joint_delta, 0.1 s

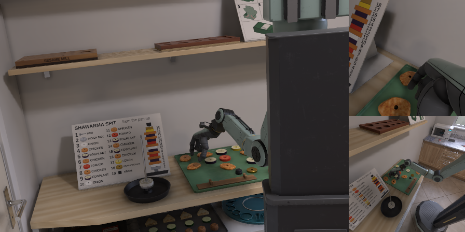R joints -25 20 84 21 -68 2, 603 369 936, -18 31 -93, 87 49 0, 41, tips 19 15 142, 19 98 143, 8 52 89, -13 48 80. Torso joints 748. Base. Camera -1034 226 1617, 95 13 -28, 11 -99 -9

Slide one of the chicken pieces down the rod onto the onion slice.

R490495471499536497501t500500500i500499501m500500500r500500500 B500500500
